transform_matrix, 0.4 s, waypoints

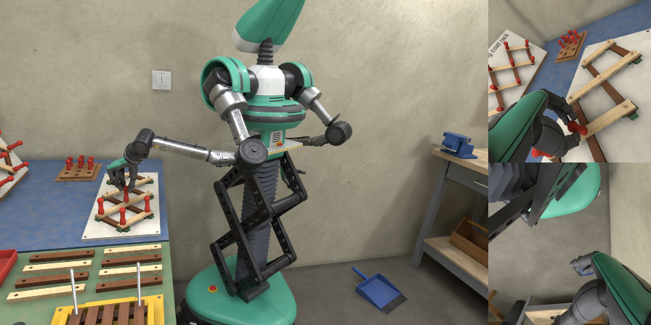R -55 -261 -18, -94 -18 -28, 29 -4 -95, 96, tips 15 -12 123, 21 106 124, 4 106 125, -13 107 122, -28 104 102. L 128 527 85, 1 0 -100, -97 -26 -1, 19, tips 16 -30 124, 24 -64 125, 7 -63 125, -10 -43 55, -22 -42 51. Base. Camera -808 957 557, 64 -69 -34, -71 -70 9
right matrix: -0.158 0.294 -0.943 -0.055 0.983 -0.041 -0.178 -0.261 -0.091 -0.955 -0.283 -0.018; gripper: 0.096; thumb: 0.015 -0.012 0.123; index: 0.021 0.106 0.124; middle: 0.004 0.106 0.125; ring: -0.013 0.107 0.122; little: -0.028 0.104 0.102
left matrix: 0.261 -0.965 0.006 0.128 -0.965 -0.261 0.002 0.527 -0.001 -0.007 -1.000 0.085; gripper: 0.019; thumb: 0.016 -0.030 0.124; index: 0.024 -0.064 0.125; middle: 0.007 -0.063 0.125; ring: -0.010 -0.043 0.055; little: -0.022 -0.042 0.051
base: 0.000 0.000 0.000

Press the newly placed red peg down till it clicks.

left matrix: 0.261 -0.965 0.007 0.129 -0.965 -0.261 0.003 0.526 -0.001 -0.007 -1.000 0.105; gripper: 0.012; thumb: 0.015 -0.034 0.124; index: 0.024 -0.060 0.125; middle: 0.007 -0.059 0.125; ring: -0.010 -0.041 0.066; little: -0.021 -0.039 0.060
